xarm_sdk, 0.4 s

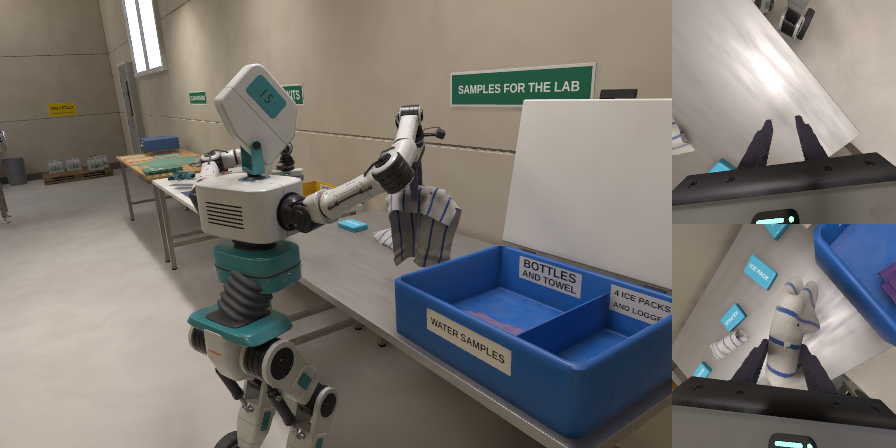R 395 -403 329, 28 9 -96, -91 -29 -29, 57. L 493 266 182, 0 0 -100, -57 82 0, 42. Base. Camera -962 -1156 687, 75 60 -28, 61 -79 -7
right.set_servo_cartesian([394.6, -402.6, 328.5, -163.1, 0.2, -72.2])
right.set_gripper_position(377)
left.set_servo_cartesian([493.1, 265.7, 181.8, 179.9, 0.0, -145.3])
left.set_gripper_position(280)
base.move(0.0, 0.0, 0.0)

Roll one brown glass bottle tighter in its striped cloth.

right.set_servo_cartesian([382.1, -396.1, 321.0, -164.6, 0.2, -61.4])
right.set_gripper_position(311)
left.set_servo_cartesian([492.9, 265.8, 181.8, 179.9, 0.1, -145.5])
base.move(0.0, -0.1, 0.0)
